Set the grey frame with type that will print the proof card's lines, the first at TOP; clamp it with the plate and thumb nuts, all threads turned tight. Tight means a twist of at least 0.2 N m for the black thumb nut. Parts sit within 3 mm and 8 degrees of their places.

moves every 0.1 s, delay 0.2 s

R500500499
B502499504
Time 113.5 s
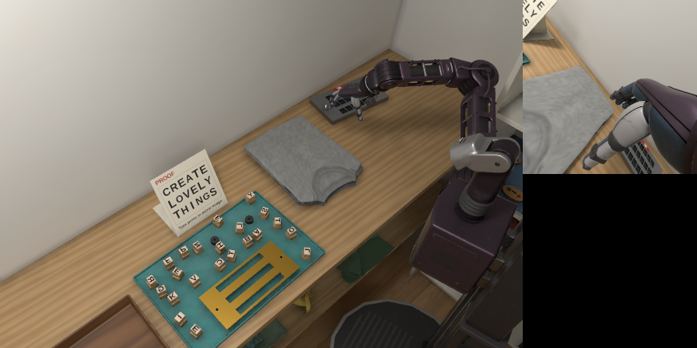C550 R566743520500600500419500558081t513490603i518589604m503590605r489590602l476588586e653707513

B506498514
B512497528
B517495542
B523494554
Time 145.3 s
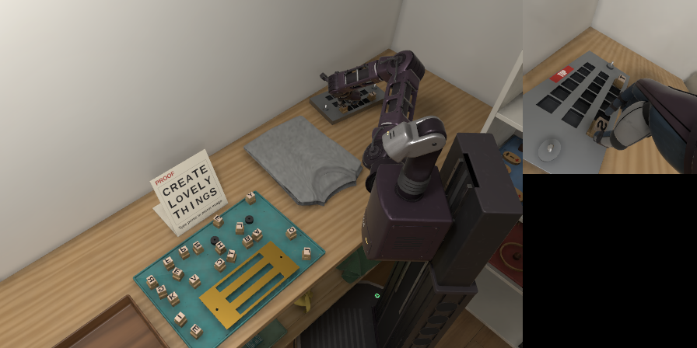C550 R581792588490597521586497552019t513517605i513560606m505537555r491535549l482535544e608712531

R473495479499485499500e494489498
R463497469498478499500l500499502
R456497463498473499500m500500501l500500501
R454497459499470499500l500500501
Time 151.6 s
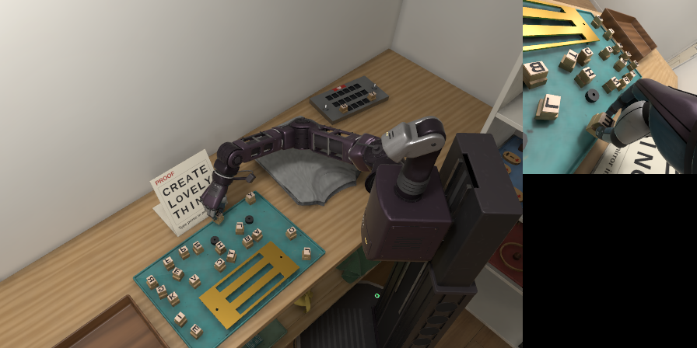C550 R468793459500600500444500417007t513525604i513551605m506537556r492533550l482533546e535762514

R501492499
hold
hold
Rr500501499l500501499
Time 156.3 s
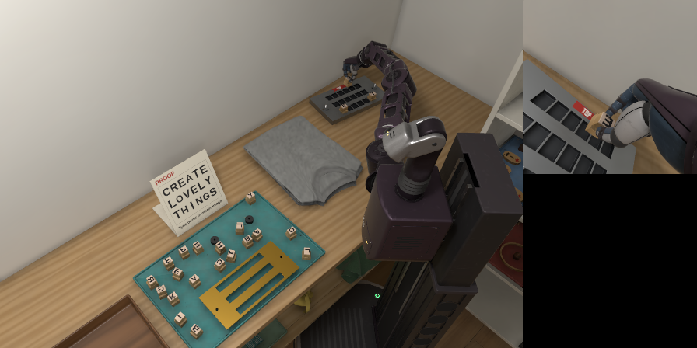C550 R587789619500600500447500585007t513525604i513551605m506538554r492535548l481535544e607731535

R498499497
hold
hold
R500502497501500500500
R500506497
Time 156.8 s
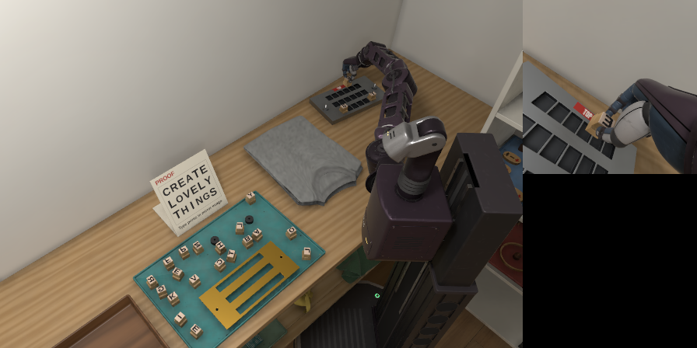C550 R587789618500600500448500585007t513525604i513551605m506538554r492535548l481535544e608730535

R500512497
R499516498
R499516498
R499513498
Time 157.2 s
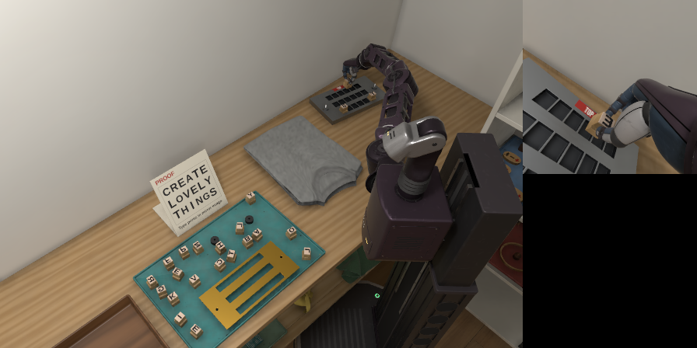C550 R587791618500600501448499585007t513525604i513551605m506538554r492535548l481535544e608731534

R499509498
R498507498e498509499
R498504498e499508499
R499503498
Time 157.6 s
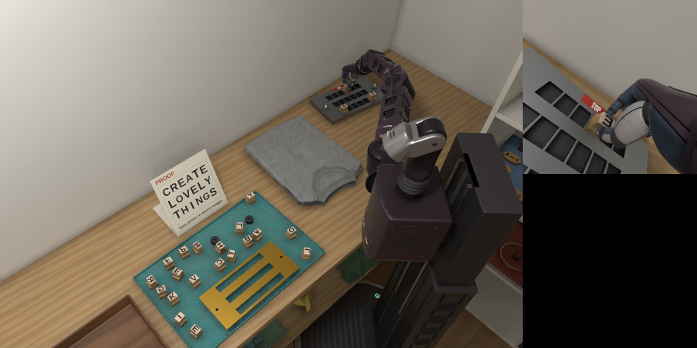C550 R587796618500600501448499585007t513525604i513551605m506538554r492535548l481535544e607735535

hold
hold
hold
Rt500504499i500497499
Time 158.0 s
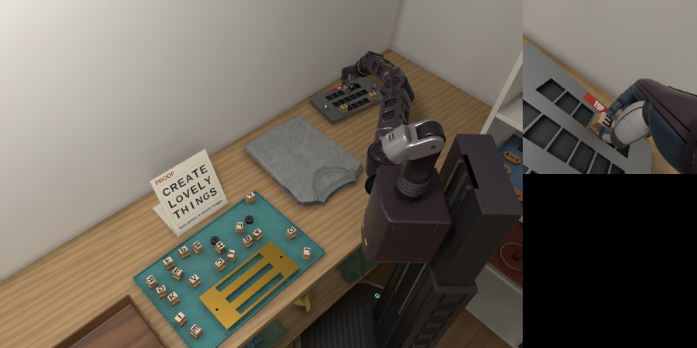C550 R587799618500600501448500585007t513525604i513551605m506538554r492535548l481535544e607737535

R499497498t501500500i500499500
R499494498t500498500i500502500
R499490498t500496500i500504500
R499484497t500491500i500510500m500500502r500500502l500500501
R499478497t500493500i500510500m500499504r500499504l500499503
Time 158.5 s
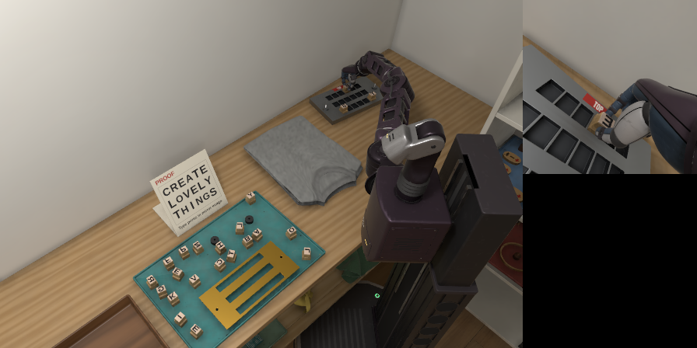C550 R587798618500600501448500585009t513523604i513552605m506538554r492535548l481535544e608737535

R497479493501499500500t500496500i500507500m500499505
R493483488500496500500m500500505r500500503l501498504
R486491479500492500500m500500504r500500502
R479496469500488500500l501499502
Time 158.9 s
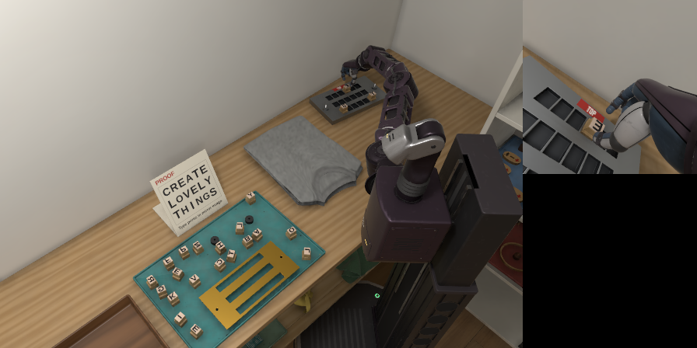C550 R587791618500600501448499585021t513516604i513562605m506537558r492534552l481534546e610732534

R470500456500483500500r500500502l500500502
R463500447500479500500m500500501
R457501445500476500500r500500501e512485491
R453501447499475500500
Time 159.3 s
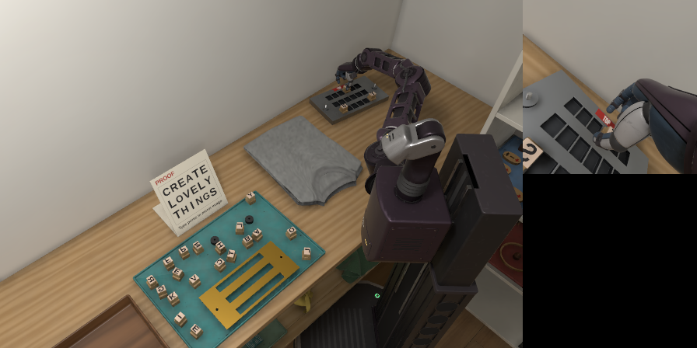C550 R579789607501600502436499577021t513516604i513563605m506537562r492534554l482533549e617724530

R450501450499475501500
R447500452499475501500
R447500454499474500500
R447500454499473500500
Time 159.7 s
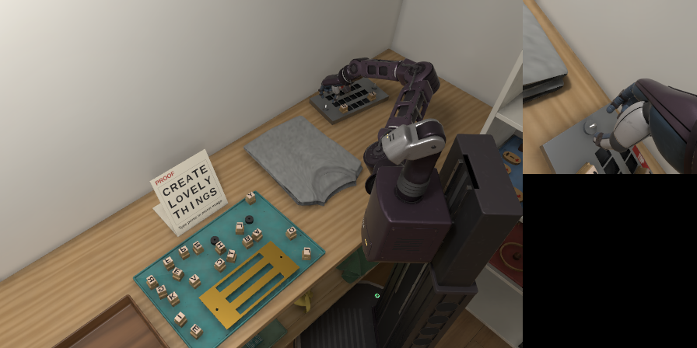C550 R562789587500600502415499553021t513516604i513563605m506537562r492534555l482533550e620719528

R448500454499473500500
R448499454500473501500
R449499455500472500500
R451499455500471500500
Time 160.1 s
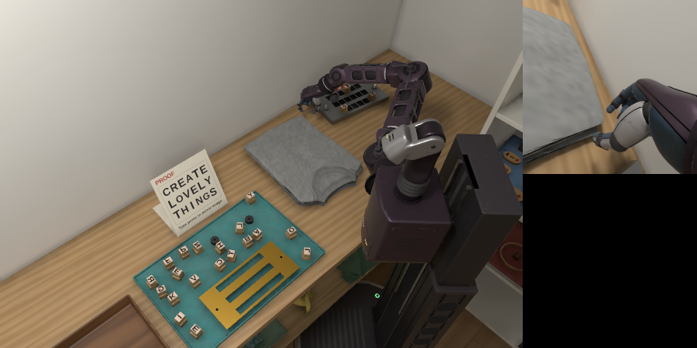C550 R545789572500600501403500525021t513516604i513563605m506537562r492534555l482533550e615721530

R452500455499471500500
R453500454499471501500
R456500454499470500500
R461499452500470500500
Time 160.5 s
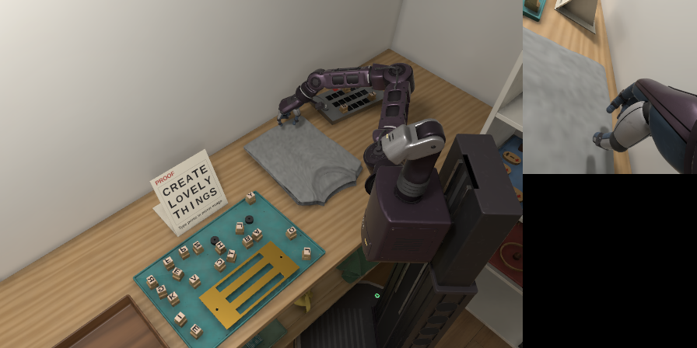C550 R523789553500600501402500482021t513516604i513563605m506537562r492534555l482533550e604727535

R466499450500470500500
R470499447500469500500
R475500445500469500500
R479500444500469500500
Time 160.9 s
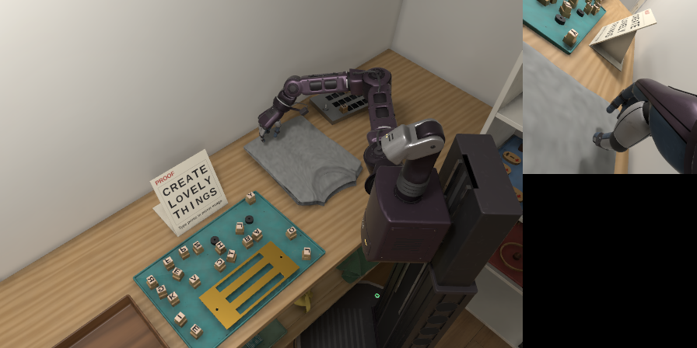C550 R507789535499600501416500445021t513516604i513563605m506537562r492534555l482533550e589733538

R484500443500469500500
R487499442499469500500
R490499442499469500500
R493499443500469500500
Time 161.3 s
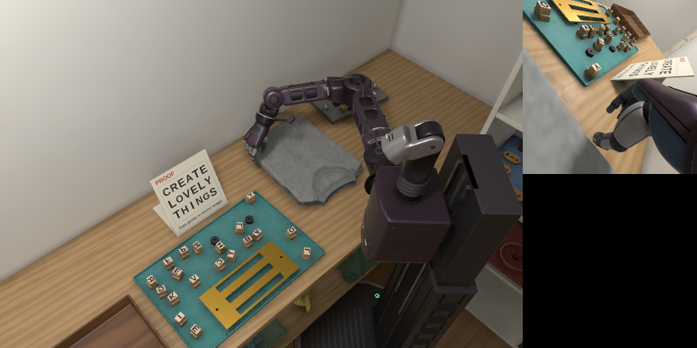C550 R498790514499600501446500416021t513516604i513563605m506537562r492534555l482533550e575739538

R495500444500468500500
R497500444500468500500e458510483
R499500444500468500500e458503481
R501499445500468500500e458494479
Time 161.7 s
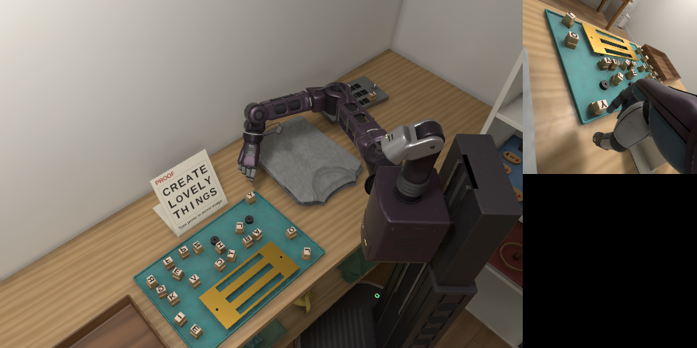C550 R495789493499600500485500401021t513516604i513563605m506537562r492534555l482533550e559744534

R503499447500468500500e458489476
R505500448500468500500e457484472
R506502449500469500500e460482470
R507504450500469500500e461483466
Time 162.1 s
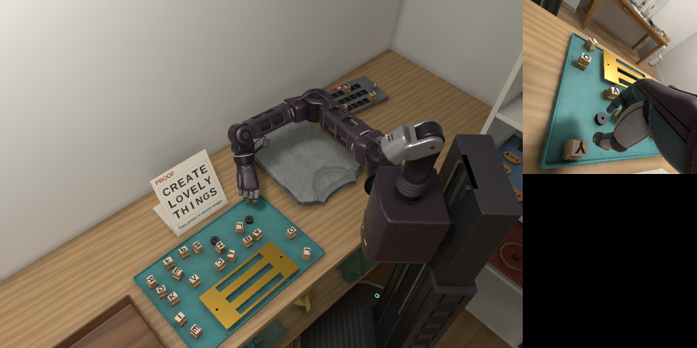C550 R494789474499600500523500403021t513516604i513563605m506537562r492534555l482533550e542743526

R508508457500473500500e465485467
R507511466500478500500
R506512477500486500500
R504509486500491500500
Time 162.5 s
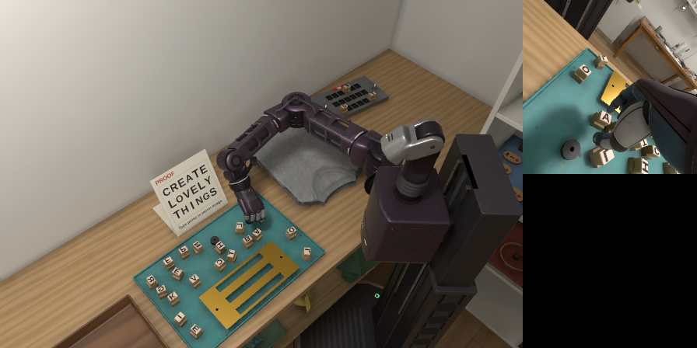C550 R497791453499600500564500423021t513516604i513563605m506537562r492534555l482533550e527737513

R503505493
hold
hold
hold
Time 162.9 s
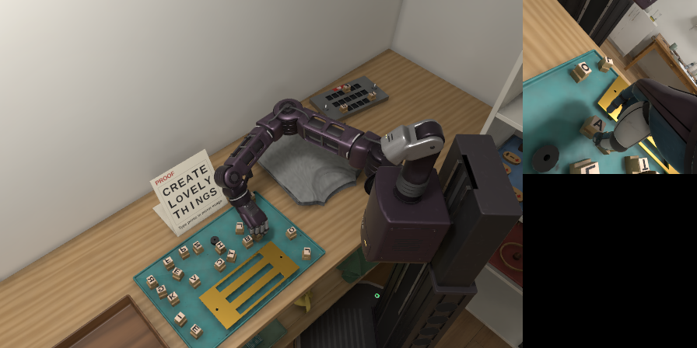C550 R498795446500600500575500434021t513516604i513563605m506537562r492534555l482533550e522738507

hold
hold
R501500500
R502500500
R502500500
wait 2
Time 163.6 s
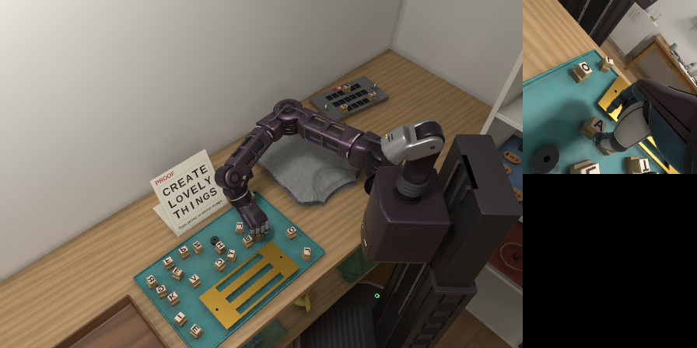C550 R498795447500600500575500434021t513516604i513563605m506537562r492534555l482533550e522738507

R501506500t500504500i500496500e499495498
R501512500e497494496
R501514500t500504500i500496500e496495495
R501512500t500503500i500496500e498498498
R500505500500500500500t500503500i500496500
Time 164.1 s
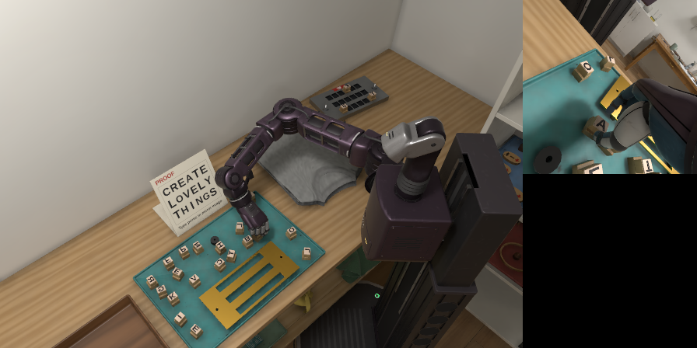C550 R499797447500600500575500434017t513519604i513560605m506537562r492534555l482533550e522736507

Rt500503500i500496500
Rt500503500i500496500
Rt500503500i500496500
Rt499503500i500496500
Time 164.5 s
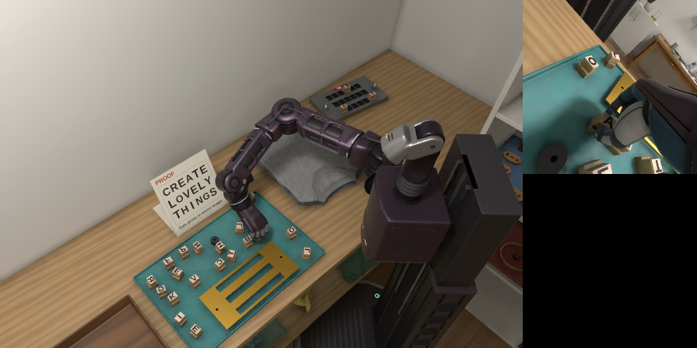C550 R499800447500600500575500434012t513522604i513556605m506537562r492534555l482533550e521736506

R501499499t499498500i500495500
R501495499t500501499i500498499
R501490499t501506499i501494498m500500498r500500499l500500498e500492501
R501483499t501509498m500500497r500500498l501500498e501488501
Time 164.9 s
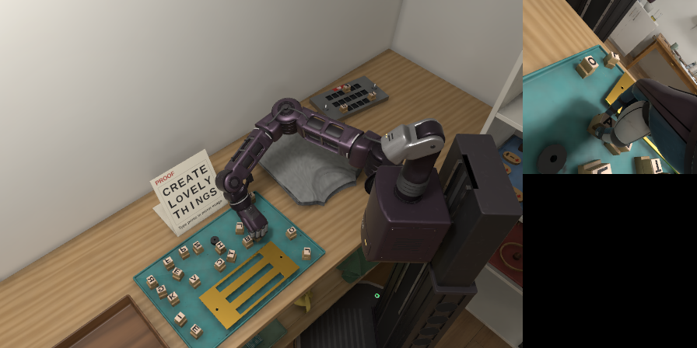C550 R499800447500600500575500434008t513524604i513552606m506537562r492534555l482533550e521736506

R501478499e501484501
R501475499i501494498m500500497r500500498l501500498e501482500
R501476499r500500498e502481501
R501484499m500500497r500500498l500500498e502486501
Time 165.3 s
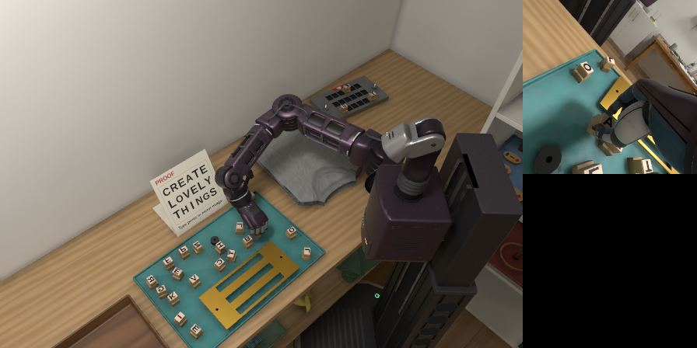C550 R499795447500600500575500434007t513525604i513551605m506537560r492534553l482533548e522732507

Rr500500498l500500498
hold
Rm500500498r500500498l500501498
hold
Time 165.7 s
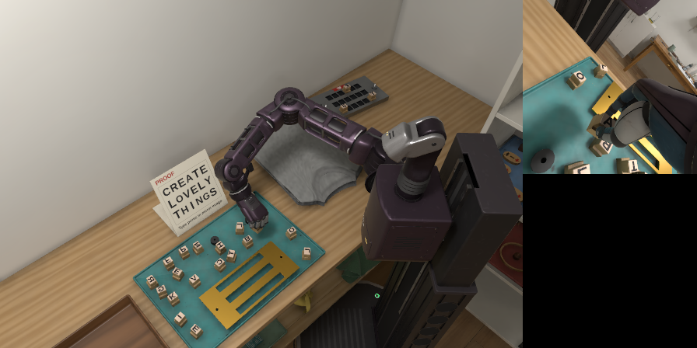C550 R499788447500600500575500434007t513525604i513551605m506537557r492534551l482533546e522726507

R500497501500501500500
R497494504500504500500m500500499r500501499l500501499
R493492511500509500500
R488494520500514500500
R484497531500521500500
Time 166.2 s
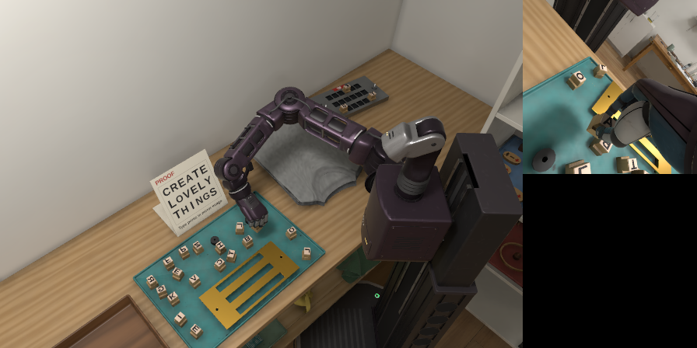C550 R498787448500600500574500432007t513525604i513551605m506537555r492534549l482534544e523726507

R480499542500527500500e524500526
R479499550501532500500e528499528
R481499554501533500500e531500528
R484499556501533500500e532504527
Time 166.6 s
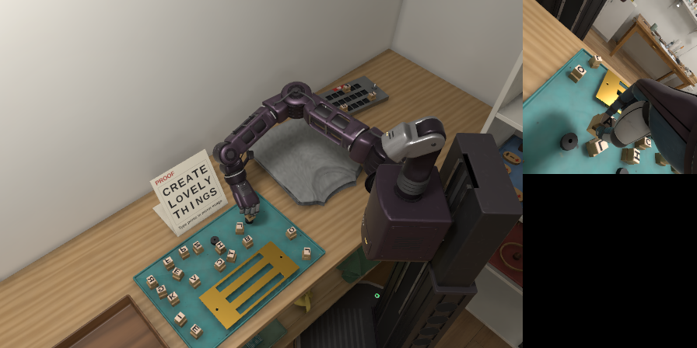C550 R492786459500600499554499416007t513525604i513551605m506537554r492535549l482535544e529726514

R487500558500533501500e532504525
R491499560500533501500e532503523
R495499561500532500500e534504521
R499500561501532500500e534505519
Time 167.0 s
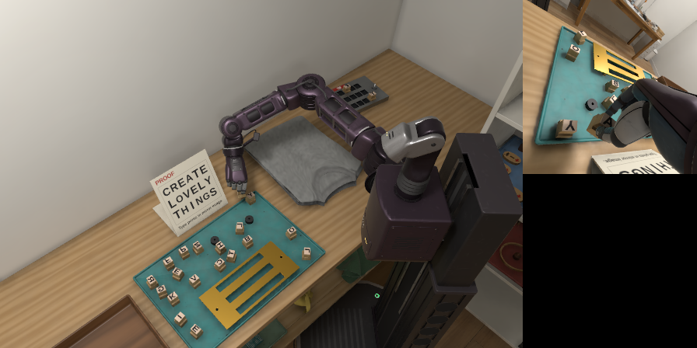C550 R486786478500600500518500402007t513525604i513551605m506537554r492535549l482535544e540727524

R503499562501532500500e535506518
R509499560501532500500e538504516
R516500558500532500500
R524500554500533500500
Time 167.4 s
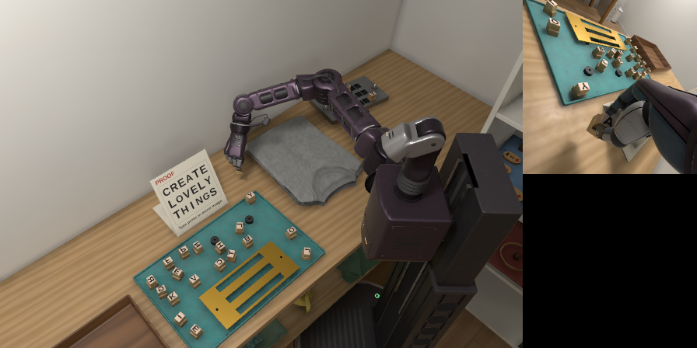C550 R485786505500600500469500405007t513525604i513551605m506537554r492535549l482535544e554729532

R532499549501533500500
R539499545501532500500
R544499543501532500500
R547500543500531500500
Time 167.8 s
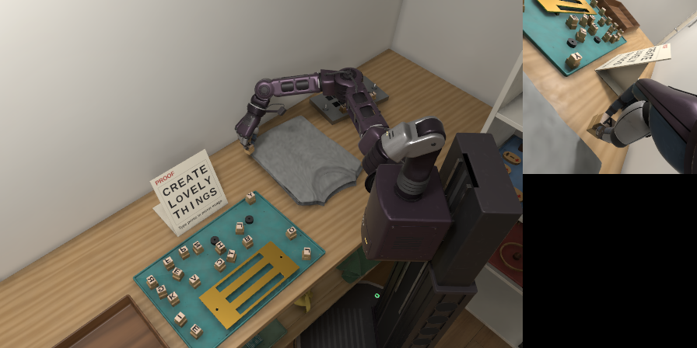C550 R493786527500600500431500427007t513525604i513551605m506537554r492535549l482535544e572732537

R549500543500531500500
R551500543500531500500e554521490
R551500543500530500500e549519487
R551500544500529499500e542515486
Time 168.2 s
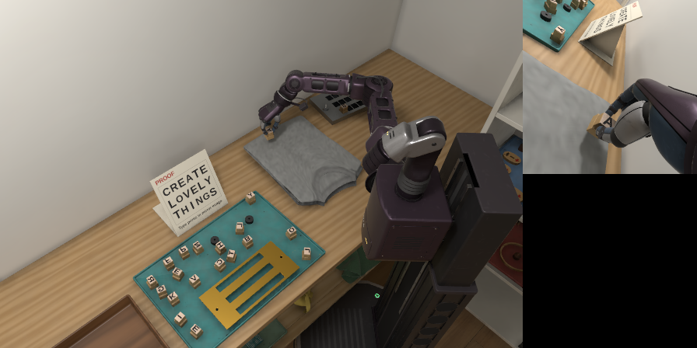C550 R511786544499600500407499462007t513525604i513551605m506537554r492535549l482535544e596740537

R551500545500529499500t502507499e538509485
R552500545500529499500e532507486
R552499545501528499500
R552499545501528499500
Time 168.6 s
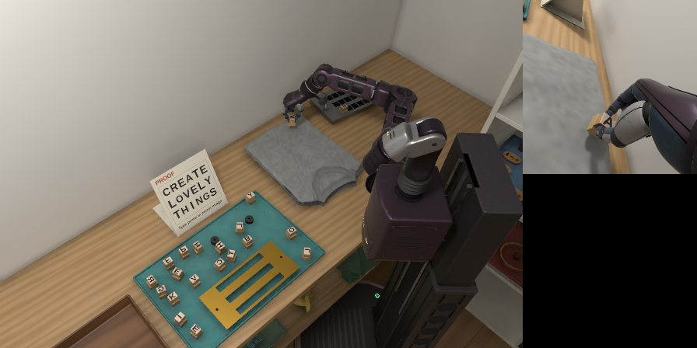C550 R531786561499600500400499502007t513525604i513551605m506537554r492535549l482535544e613747532

R553500546501528499500
R552500547500528500500
R550500548500528500500
R546500552501528499500e497498502
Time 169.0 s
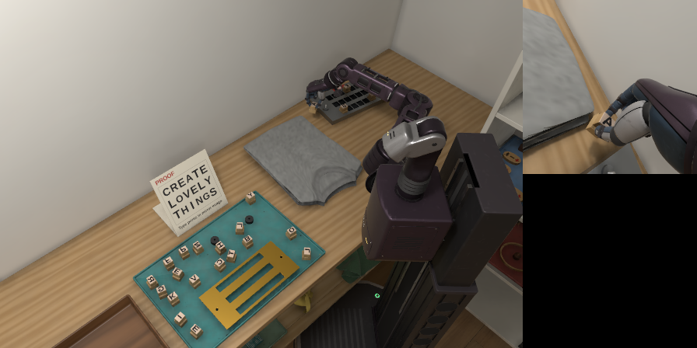C550 R552786579500600500408500539007t514525605i513551605m506537554r492535549l482535544e623747527

R542502556501527499500
R535504554501525499500t500507498
R527505545501521499500
R519504533501516499500
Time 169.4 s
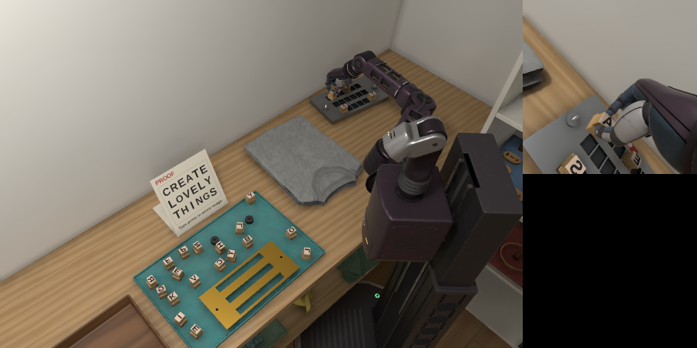C550 R572786599499600500428500570007t514525605i513551605m506537554r492535549l482535544e623747527

R511503522501510499500
R505501512501505499500
hold
R499499500501501500500
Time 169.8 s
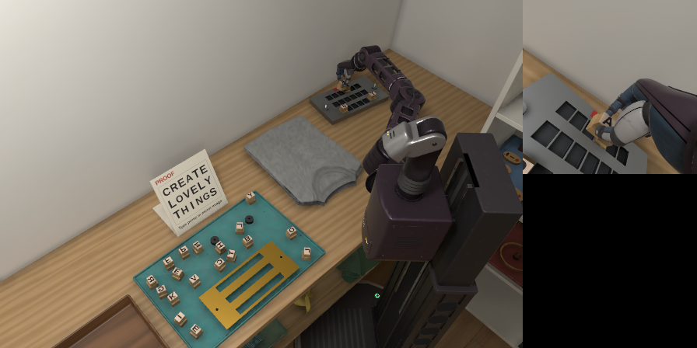C550 R581788613499600499446500584007t514525604i513552605m506537554r492535549l482535544e616745531

hold
hold
hold
hold
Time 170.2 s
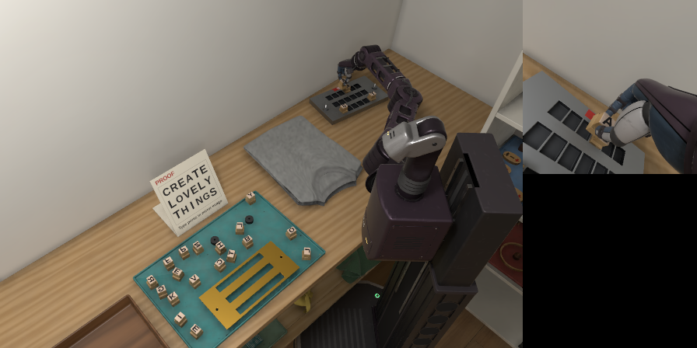C550 R582789615500600500448500585007t514525604i513552605m506537554r492535549l482535544e615745531

R498500499
R497500499t499507498
R497499499
hold
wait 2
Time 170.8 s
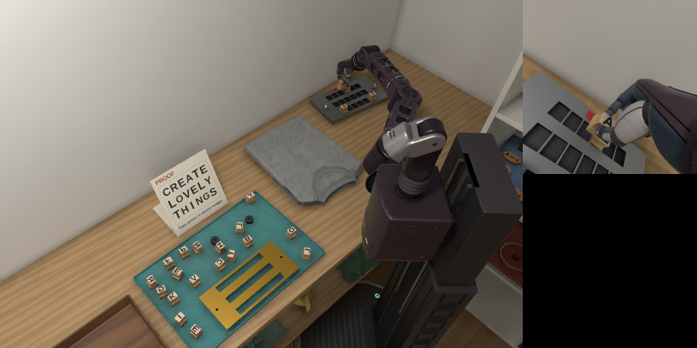C550 R581789615500600500448500585007t513525604i513552605m506537554r492535549l482535544e614745532

R498503497500501498500
R498507497501502497500
R498512497501502497500
R499515498501501498500
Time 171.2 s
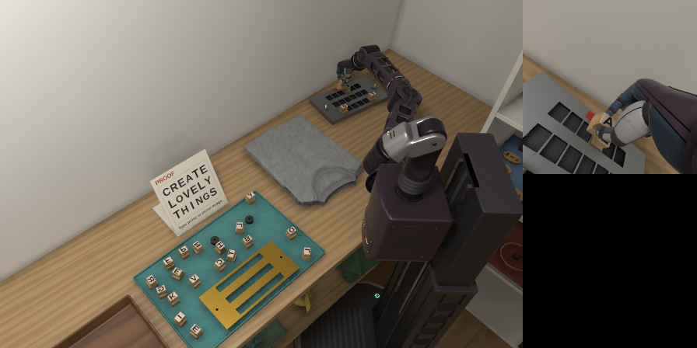C550 R581789615500600500448500585007t513525604i513552605m506537554r492535549l482535544e614745532

R499515498
R499513498
R499510498
R499507498
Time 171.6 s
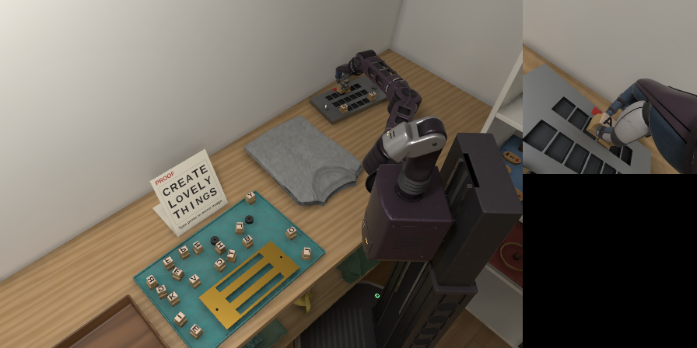C550 R581795614503600501450501586007t513525604i513552605m506537554r492535549l482535544e614746531

R499504499
R500503499
hold
hold
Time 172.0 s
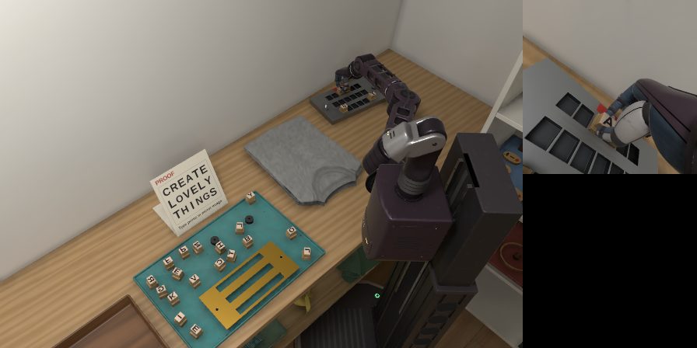C550 R581798614503600501450501586007t513525604i513552605m506537554r492535549l482535544e614748531

hold
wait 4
R500499498t500503499i500497499
R500498498t499500500i500499500
R500494498t500498500i500502500
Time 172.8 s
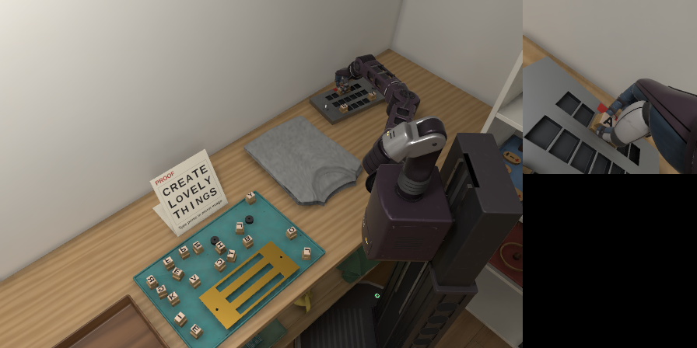C550 R581798614503600501450500586006t513525604i513552605m506537554r492535549l482535544e614748531

R499490498t500496500i500504500
R499483498t500491500i500509500m500500502r500500502l500500501
R498479498i500509500m500500503r500499504l500498502
R496479495t500495500m499500505l500498505
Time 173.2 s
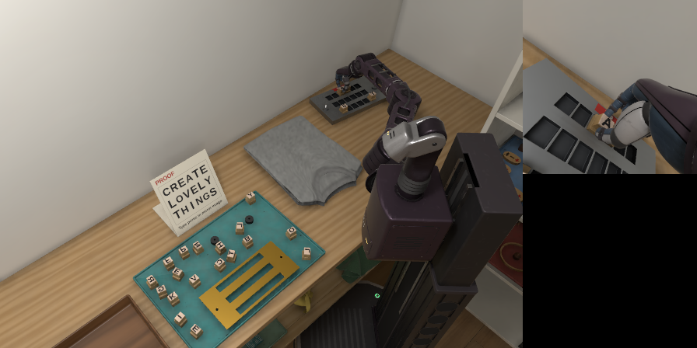C550 R581796614503600501450500586011t513522604i513555605m506537554r492535549l482535544e615747531

R492484489500498500500m499500505r500500503l500499504
R485491478500497500500m500500504r500500502
R477497468500495500500m500500503l500500501
R468500456500493500500r500500502l500500501e519502490
